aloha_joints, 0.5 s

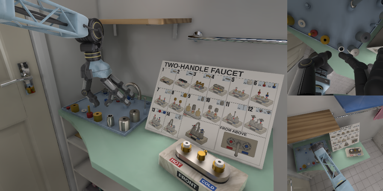R joints -17 13 -2 91 -3 74 75, 663 148 936, 4 -5 -100, 50 -86 6, 21, tips 0 -23 175, 30 125 157, 0 21 178, -30 118 163. Torso joints 172. Camera 249 -393 1250, 72 56 -40, 61 -79 -1
[-0.297, 0.233, -0.039, 1.594, -0.049, 1.291, 1.317, 0.14, 0.000, -0.023, 0.175, 0.030, 0.125, 0.157, 0.000, 0.021, 0.178, -0.030, 0.118, 0.163, 0.172]

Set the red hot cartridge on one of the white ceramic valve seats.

[-0.395, 0.303, 0.016, 1.525, -0.067, 1.291, 1.387, 0.14, 0.000, -0.023, 0.176, 0.030, 0.125, 0.157, 0.000, 0.021, 0.178, -0.030, 0.125, 0.157, 0.172]
